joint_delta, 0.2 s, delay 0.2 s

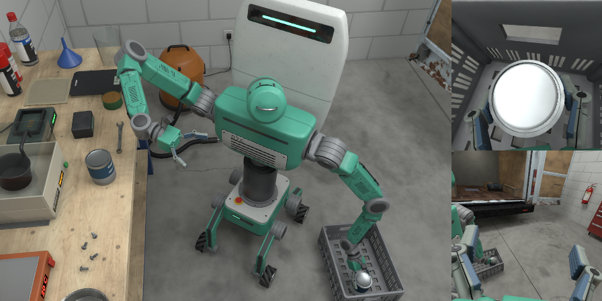R joints 153 42 41 115 47 -44 81, 397 -67 1029, -5 99 -9, 99 4 -10, 116. L joints 155 139 -50 58 -50 49 165, 37 622 108, 38 61 -70, 85 -52 1, 87. Torso joints 16. Base. Camera 1114 454 1998, -59 -34 -74, -50 86 0

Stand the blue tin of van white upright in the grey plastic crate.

R499500501500501501499500 L528534495428471471527491 B500500500
